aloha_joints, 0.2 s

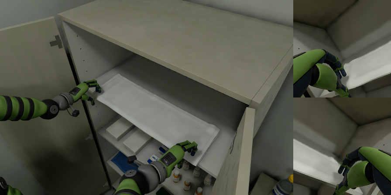R joints -79 -5 -62 136 -130 47 122, 591 -249 1244, 60 -13 -79, 77 -16 61, 50, tips 15 8 146, 23 74 144, 6 73 144. L joints -105 22 -104 136 27 -27 -20, 592 260 1245, 60 13 -79, -78 -16 -61, 50, tips 14 -9 146, 23 -73 144, 6 -74 144. Torso joints 536. Camera 209 -428 1924, 54 50 -68, 66 -75 -3
[-1.836, 0.382, -1.807, 2.368, 0.478, -0.465, -0.355, 0.42, 0.014, -0.009, 0.146, 0.023, -0.073, 0.144, 0.006, -0.074, 0.144, -1.380, -0.090, -1.080, 2.371, -2.268, 0.812, 2.130, 0.43, 0.015, 0.008, 0.146, 0.023, 0.074, 0.144, 0.006, 0.073, 0.144, 0.536]

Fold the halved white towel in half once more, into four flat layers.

[-1.695, 0.344, -1.659, 2.372, 0.468, -0.538, -0.354, 0.42, 0.015, -0.008, 0.146, 0.023, -0.073, 0.144, 0.006, -0.073, 0.144, -1.359, 0.024, -1.135, 2.375, -2.381, 0.765, 2.316, 0.43, 0.015, 0.007, 0.146, 0.023, 0.074, 0.144, 0.006, 0.074, 0.144, 0.536]
